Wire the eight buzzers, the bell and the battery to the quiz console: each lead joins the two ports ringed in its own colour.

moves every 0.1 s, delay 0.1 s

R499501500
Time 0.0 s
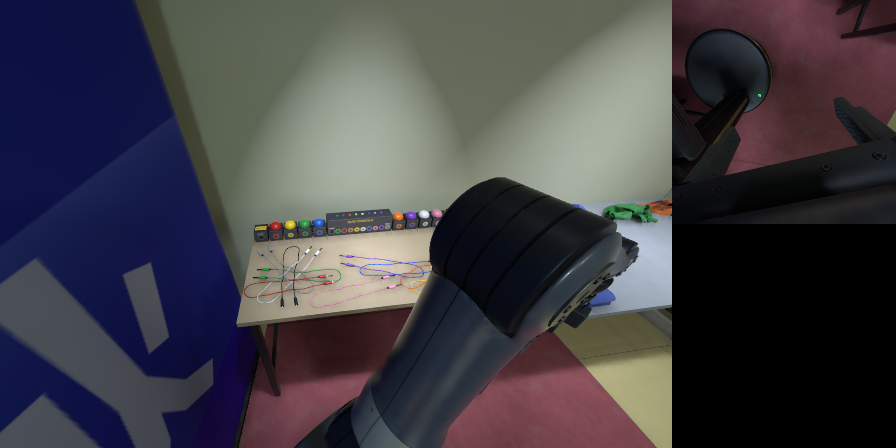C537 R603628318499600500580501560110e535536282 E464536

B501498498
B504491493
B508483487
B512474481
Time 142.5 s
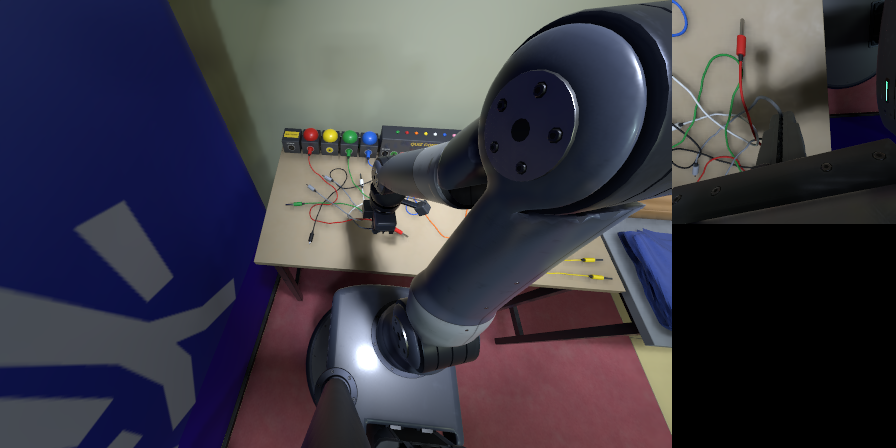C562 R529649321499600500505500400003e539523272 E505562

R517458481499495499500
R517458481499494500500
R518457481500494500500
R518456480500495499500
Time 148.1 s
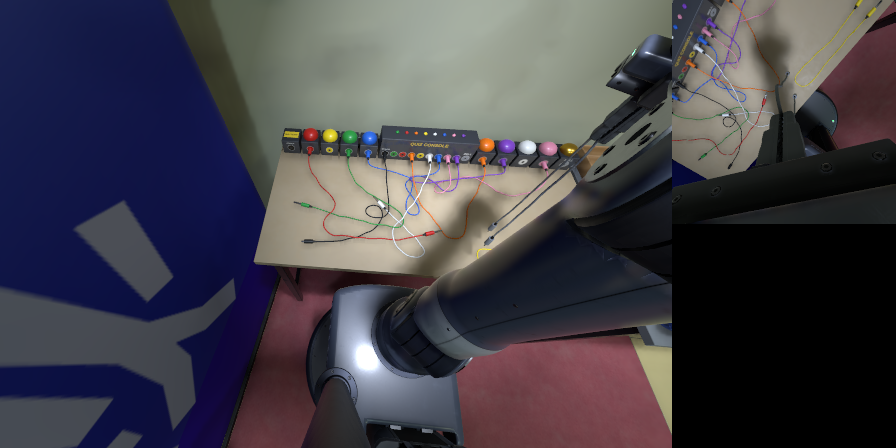C562 R610574326506600508578501437003e547522262 E505562

hold
hold
hold
hold
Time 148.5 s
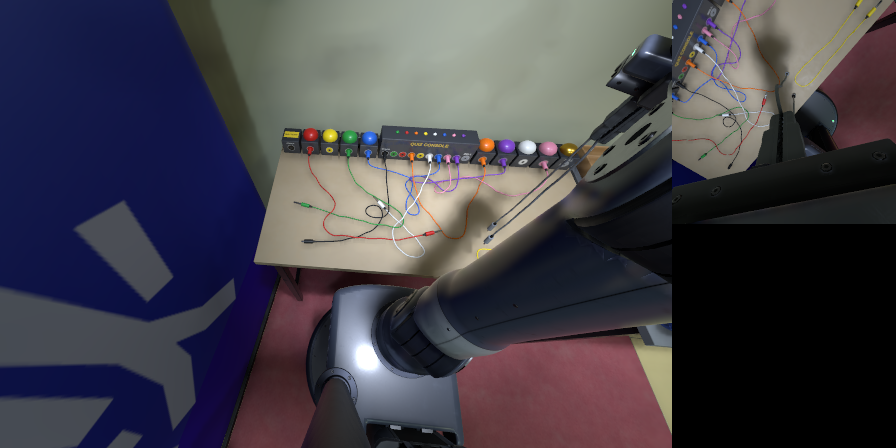C562 R610574326506600508578501437003e547522262 E505562

hold
hold
hold
hold
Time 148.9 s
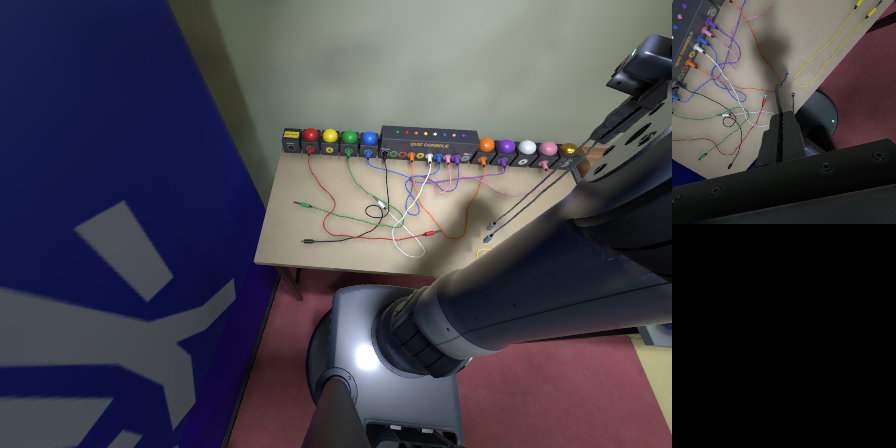C562 R610574326506600508578501437003e547522262 E505562

hold
hold
hold
hold
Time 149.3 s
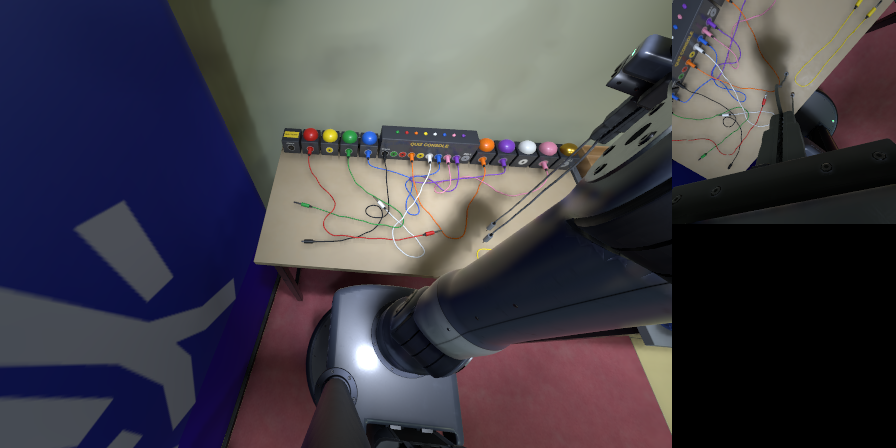C562 R610574326506600508578501437003e547522262 E505562

R501502500
R506506501500498499500
R513513503500497498500
R523522505500495497500
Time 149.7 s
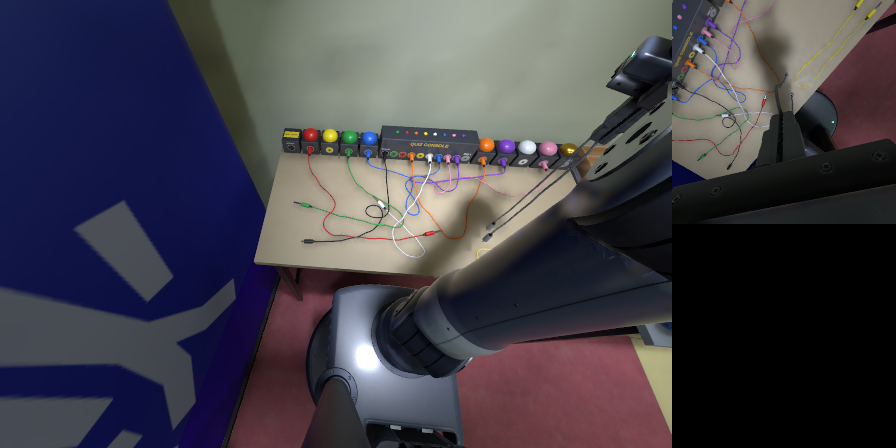C562 R611575326506600508578500438003e547522262 E505562

R530529507499493496500
R534533508499492496500
R536535508500492495500
R538536508500492495500
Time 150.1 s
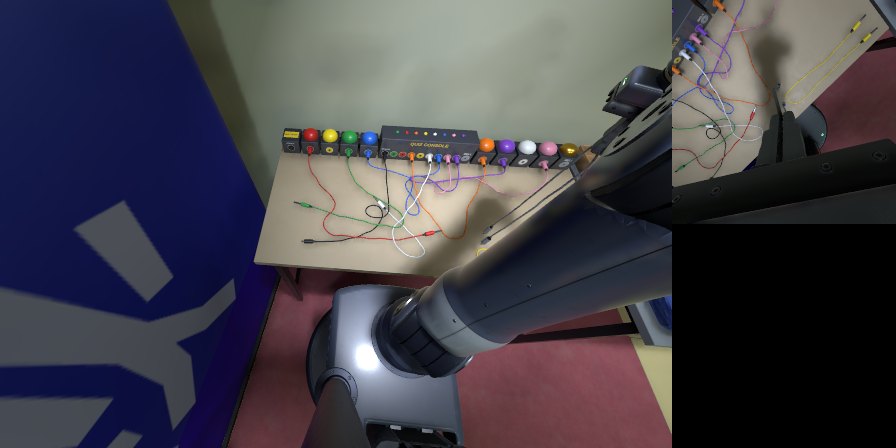C562 R622586329510599508584496446003e554523268 E505562

R538537509500492495500
R539540510500491495500
R539541510500491494500
R539542510500492494500
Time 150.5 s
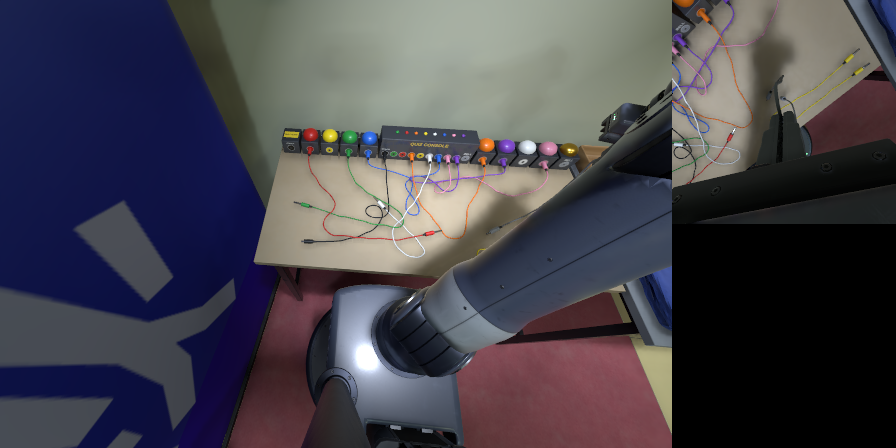C562 R639603333515598509590490457003e565527276 E505562

R538542510501493495500
R538544510501493495500
R538545510501493495500
R537545511500493494500
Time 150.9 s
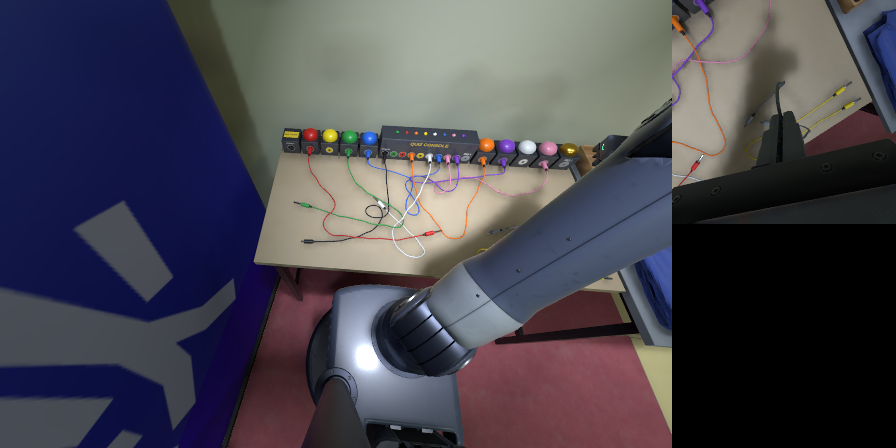C562 R656621337521597511593484467003e579535284 E505562

R536545511500494494500
R536545511501494495500
R536545510501494495500
R536544510501494494500
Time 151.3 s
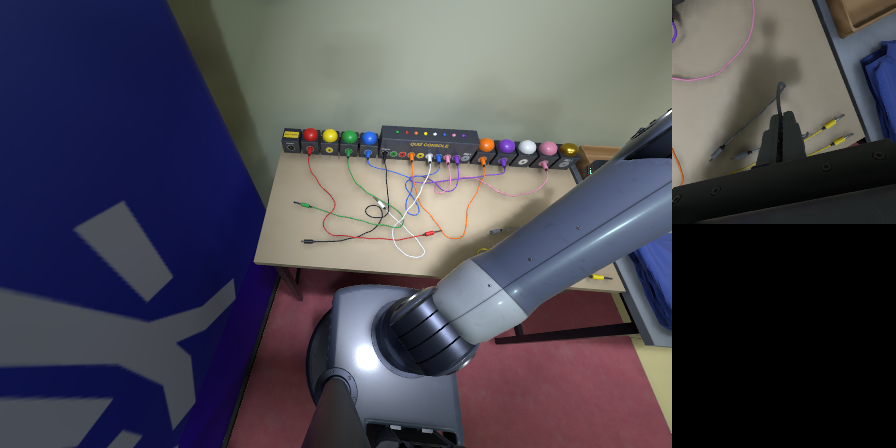C562 R672641342527595514594477477003e593547292 E505562

R535544511501494494500
R535543510501494495500
R535542510501494495500
R533538510501495495500
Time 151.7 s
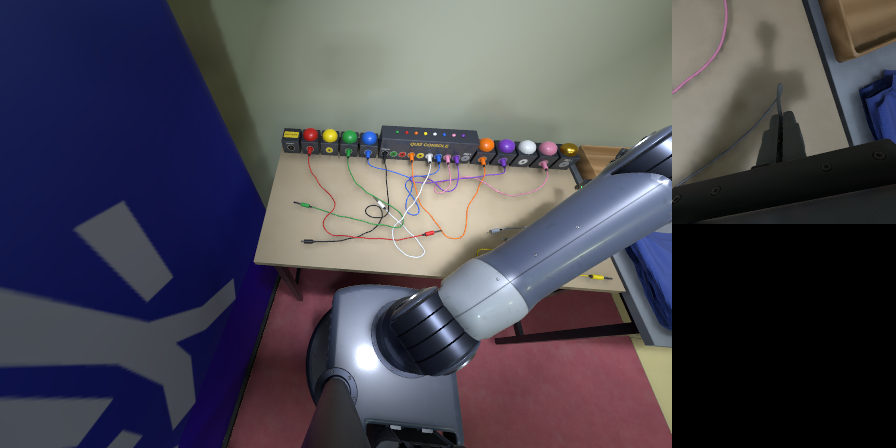C562 R687660346532593517594470485003e606564297 E505562

R529533509501496496500
R525528507501497497500
R520522505501498497500
R513514504
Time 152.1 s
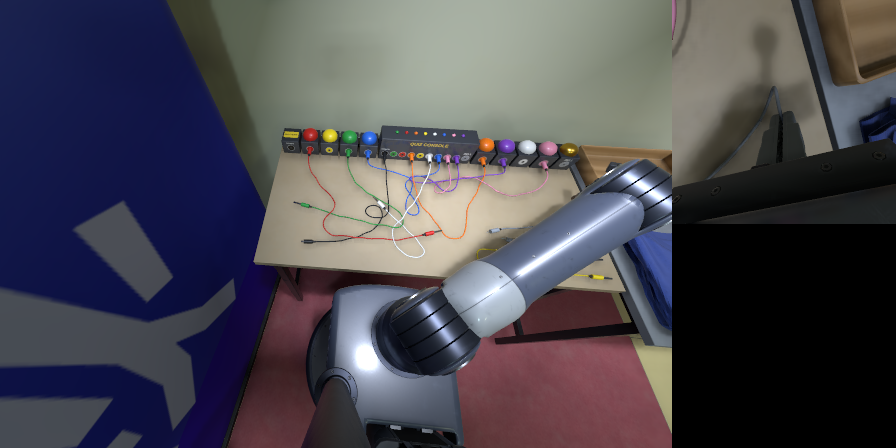C562 R700675350536591521593465491003e615583300 E505562

R507508502501499499515
R503503501500499499500
hold
hold
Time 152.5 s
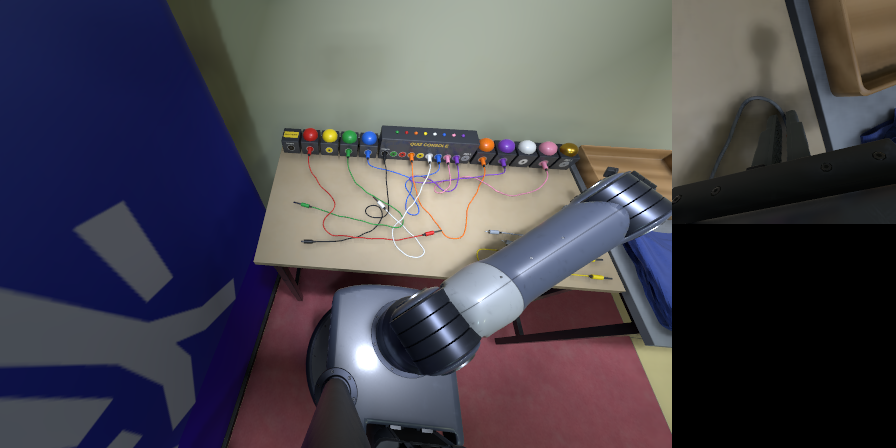C562 R704680351537590522593464493013e617589301 E505562

hold
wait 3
R498499499
hold
hold
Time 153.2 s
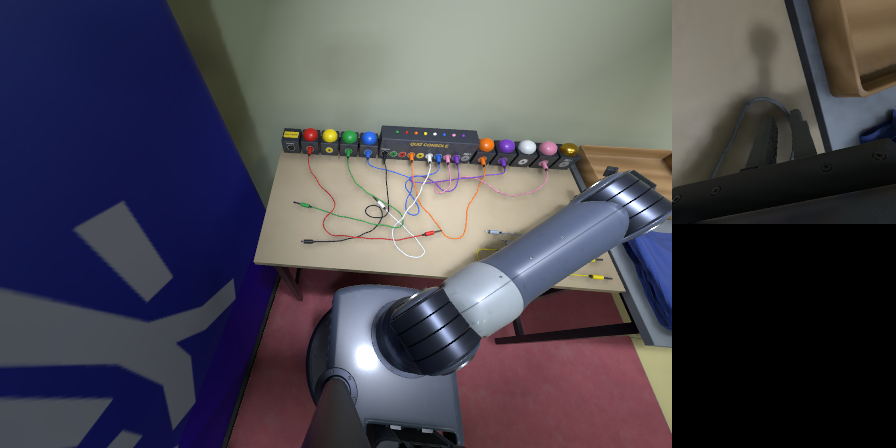C562 R704679351537590522593463493018e617589301 E505562

hold
R498493500501499503500
R494485500501497505500
R486476497501491506500
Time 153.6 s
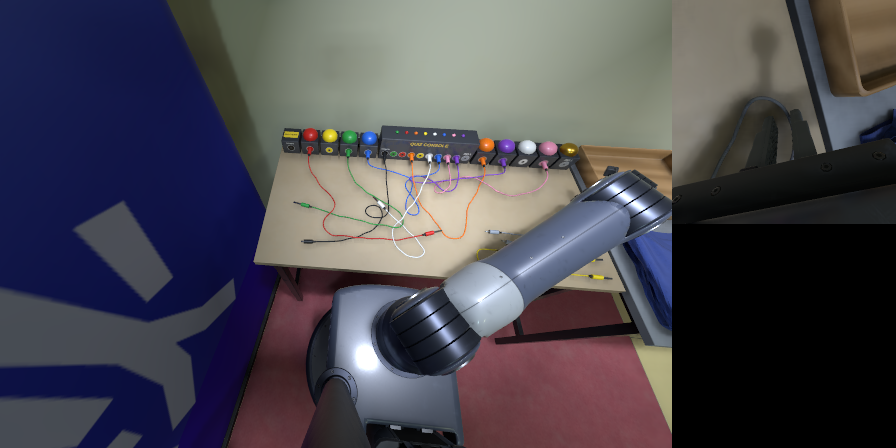C562 R704678351536591522593465493018e617589301 E505562

R475474495501484506504
R464479492501476506500
R453490489500470507504
R447495487500466507500
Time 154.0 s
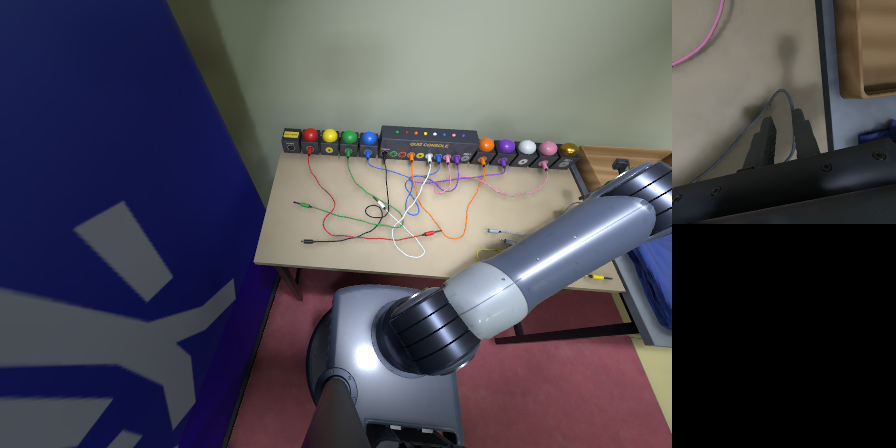C562 R694668350521593530595473515022e614577296 E505562

R444496486499464507500
R442498485498463507500
R440501485497462506500
R437504485497462506500
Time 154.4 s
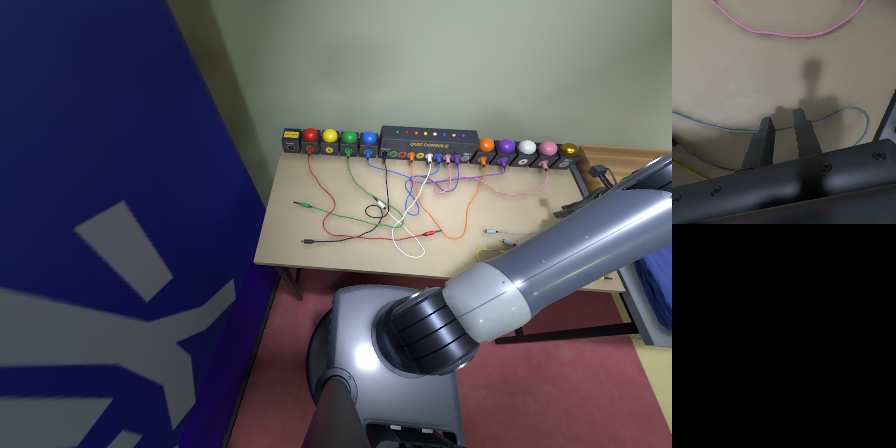C562 R671666344495594533577483561024e610566292 E505562

R437507484496464506500
R439509484495465506500
R444510486494468505500
R457508489493476503500
